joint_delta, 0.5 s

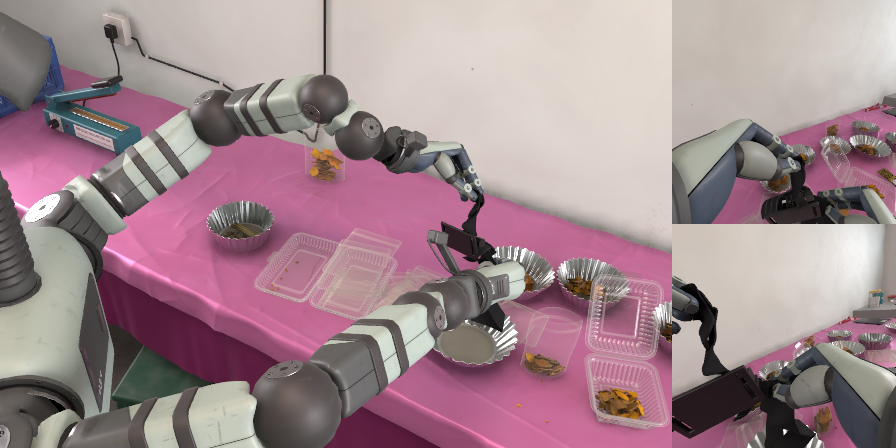R joints 107 10 61 63 9 9 7, 727 67 199, 29 84 -47, 96 -25 13, 0, tips 13 32 105, 18 42 105, 2 39 106, -10 38 103. L joints 114 27 95 75 66 29 4, 693 116 311, 55 -50 -67, -75 -64 -14, 0, tips 13 -33 105, 18 -43 106, 3 -40 105, -10 -38 102. Torso joints 561. Camera 308 -646 843, 18 79 -59, 98 -21 1

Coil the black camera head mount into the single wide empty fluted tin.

R498500499504498504500500t505536480i496478488m502489494r500501500 L515471496451506483481500t505463478i496524487m501510494r500499500
